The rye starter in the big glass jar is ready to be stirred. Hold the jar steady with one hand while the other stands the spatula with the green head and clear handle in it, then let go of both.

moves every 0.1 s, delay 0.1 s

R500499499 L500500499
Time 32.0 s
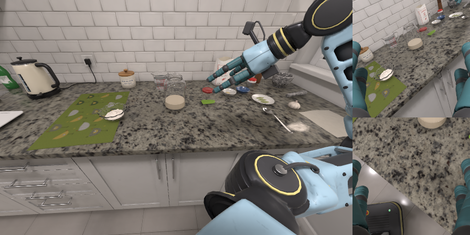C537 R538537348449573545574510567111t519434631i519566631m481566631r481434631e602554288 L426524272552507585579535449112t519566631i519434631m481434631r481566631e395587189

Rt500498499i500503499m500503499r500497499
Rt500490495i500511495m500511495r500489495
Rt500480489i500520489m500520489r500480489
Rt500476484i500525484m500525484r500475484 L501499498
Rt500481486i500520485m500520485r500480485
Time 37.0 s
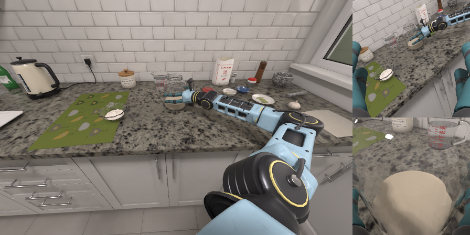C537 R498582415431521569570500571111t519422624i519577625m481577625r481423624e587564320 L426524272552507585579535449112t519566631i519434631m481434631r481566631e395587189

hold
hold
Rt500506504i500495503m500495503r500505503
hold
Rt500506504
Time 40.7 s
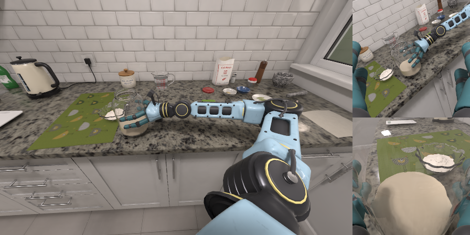C537 R452579359403521514515500599111t518432629i519570628m481567630r481434630e578557329 L426524272552507585579535449112t519566631i519434631m481434631r481566631e395587188

R500509497
hold
hold
hold
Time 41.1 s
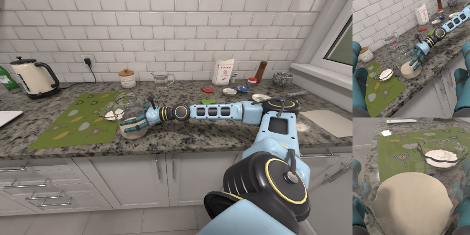C537 R452582359403521514515500599111t518432629i519570628m481567630r481434630e578558330 L426524272552507585579535449112t519566631i519434631m481434631r481566631e395587189

hold
hold
R500500498t500524505i500461506m500456505r500544504
Rt500508502i500487504m500486504r500515504
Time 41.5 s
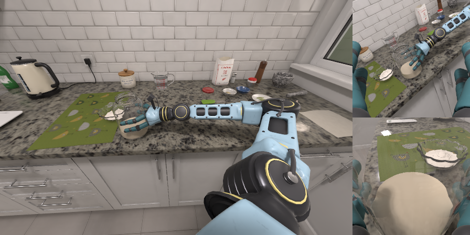C537 R452582359403521514515500599111t518432629i519570628m481568630r481434630e577558330 L426524272552507585579535449112t519566631i519434631m481434631r481566631e395587189

R500499499t500499500i500501499m500501500r500499500
Rt500497500i500503498m500503499r500497499
Rt500495499i500504497m500504498r500495498
R502499499t500484490i500519489m500513491r500485490
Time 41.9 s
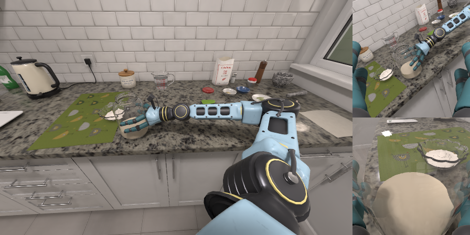C537 R452582359403521514514500599111t518428628i519574626m481572628r481430629e577558330 L426524272552507585579535449112t519566631i519434631m481434631r481566631e395587189

R508497497500500499500t500479486i500523485m500520486r500479486
R518494496500500497500t500485490i500517489m500514491r500485490
R529488495499500494500t500496497i500504497m500507496
R538482495499500490500t500501500i500494503r500499499e525513474
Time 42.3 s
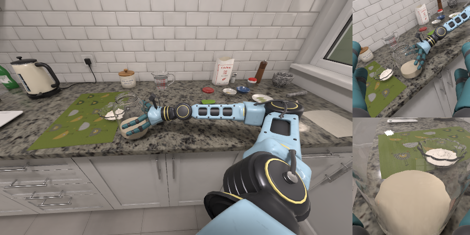C537 R456580359404523514514500599111t518412618i519593614m481588618r481413618e581559327 L426524272552507585579535449112t519566631i519434631m481434631r481566631e395587189

R542475497498500485500t500501501i500493505m500499501e523513475
R543469500498500481500i500495503m500499500e516510481
R540466502497500479500m500499500e509502490
R537466503497501478500e502497498
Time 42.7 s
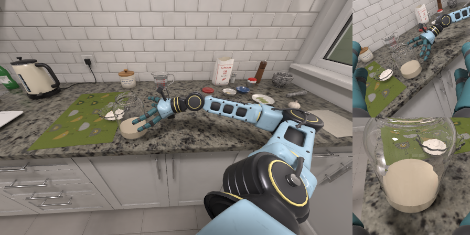C537 R468573358409539513514500599111t518413618i519587618m481587618r481414619e587562320 L426524272552507585578535449112t519566631i519434631m481434631r481566631e395587189

R530470503497501481500
R523476502498500485500
R514484501498500491500
R507491500499500495500
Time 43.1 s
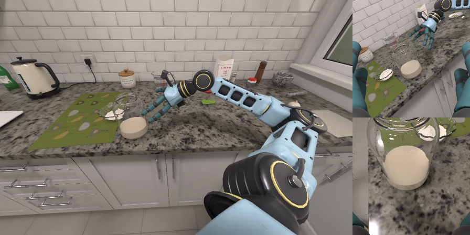C537 R476565360417554512514500599111t518413618i519586619m481586619r481414619e587561321 L426524272552507585579535449112t519566631i519434631m481434631r481566631e395587189

hold
hold
hold
hold
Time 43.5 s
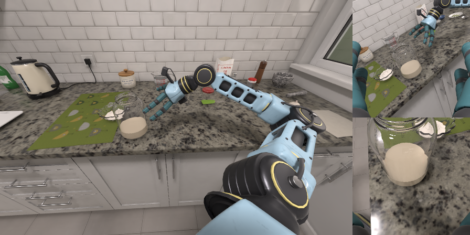C537 R477565360418556512514500599111t518413618i519586619m481586619r481414619e586560321 L426524272552507585579535449112t519566631i519434631m481434631r481566631e395587189

Rt500501500i500499500m500500501r500500501
Rt500506504i500495504m500495504r500505504
Rt500513509i500487509m500487509r500512509
Rt500518511i500483511m500482511r500518511
Rt500516509i500484509m500484509r500516509
hold
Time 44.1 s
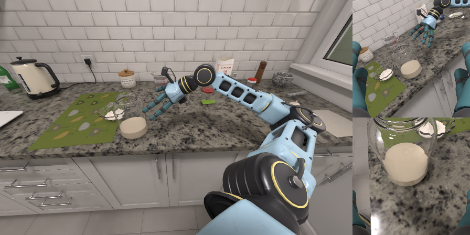C537 R477565360418556512514500599111t518427628i519574627m481574627r481426627e586560321 L426524272552507585579535449112t519566631i519434631m481434631r481566631e395587189

Rt500504502
hold
hold
R508500503501500498500t500512500i500487500m500487500r500513500
R517502509502500496500
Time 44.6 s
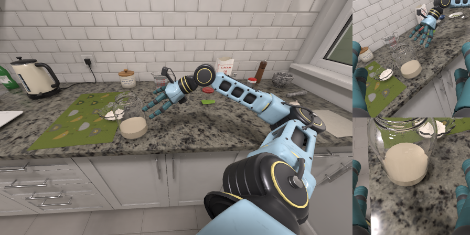C537 R477565360418556512514500599111t518434631i519566631m481567631r481434631e586560321 L426524272552507585579535449112t519566631i519434631m481434631r481566631e395587189

R530505518504500492500t500511500i500488500m500488500r500511500
R541507525505501488500t500510500i500489500m500489500r500510500
R550509531506501486500t500511499i500488498m500488499r500511500
R556510534507501484500t500511495i500488494m500488495r500511497
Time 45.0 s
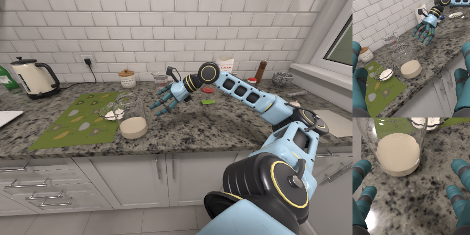C537 R486566365423562514514495599085t518450632i519551631m481551631r481448631e588561319 L426524272552507585579535449112t519566631i519434631m481434631r481566631e395587189

R559511536507501483500t500511488i500487488m500488489r500511491e503505495
R560511536507501482500t500516483i500484483m500483483r500514485
R560511536507501482500t500514485i500486485m500486484r500515483
R560512537507501482500t500510489i500489489m500489488r500512486
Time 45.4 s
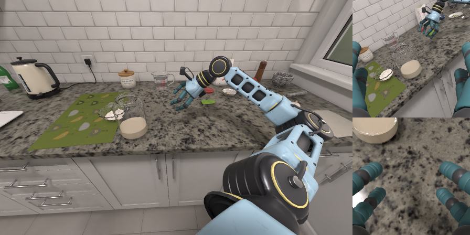C537 R503570377434572520513485598050t519467618i519534619m481534620r481464622e589563317 L426524272552507585579535449112t519566631i519434631m481434631r481566631e395587189

R560512537507500482500t500503496i500496495m500496495r500508490
R560512537506500482500t500502497i500498497m500498497r500503496
R560512537506500481500i500499498m500498498r500502498
R560511537506500481500t500505498i500493497m500493497r500506498
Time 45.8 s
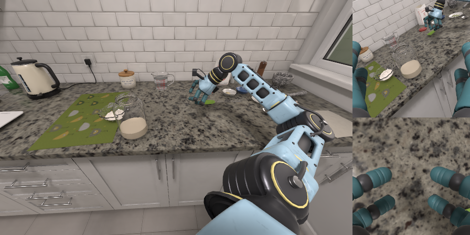C537 R522575389447581525510477597036t519474610i519526611m481527611r481474611e589561317 L426524272552507585579535449112t519566631i519434631m481434631r481566631e395587189

R560511537506500481500t500501500i500499499m500499499r500501499e493495510
R560511537505500481500t500499500
R560512536505500481500
R559512536505500481500t500499500
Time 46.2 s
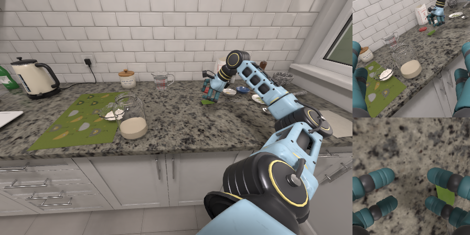C537 R540578400463588529504470595033t519475610i519524609m481524610r481476610e587559320 L426524272552507585579535449112t519566631i519434631m481434631r481566631e395587189

R559511537505500481500
R559511537504500480500
R558511536504500481500
R555511533504500482500
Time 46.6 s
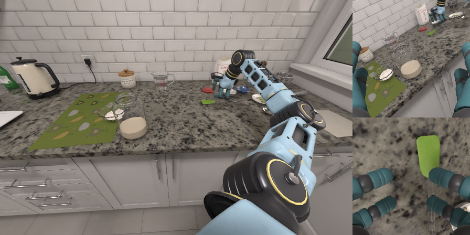C537 R558582412480592532497467594034t519475610i519525609m481525610r481475610e584556324 L426524272552507585579535449112t519566631i519434631m481434631r481566631e395587189

R546509527504500485500
R535506521503500488500
R522503513502500491500
hold
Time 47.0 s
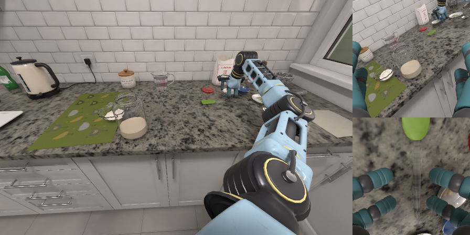C537 R572585420493594535492465593034t519475610i519525609m481525610r481475610e579554328 L426524272552507585579535449112t519566631i519434631m481434631r481566631e395587189

hold
hold
hold
hold
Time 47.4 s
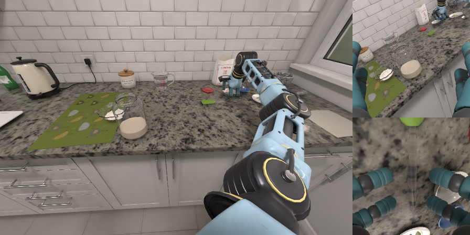C537 R574585422496593535490464593034t519475610i519525609m481525610r481475610e579554328 L426524272552507585579535449112t519566631i519434631m481434631r481566631e395587189

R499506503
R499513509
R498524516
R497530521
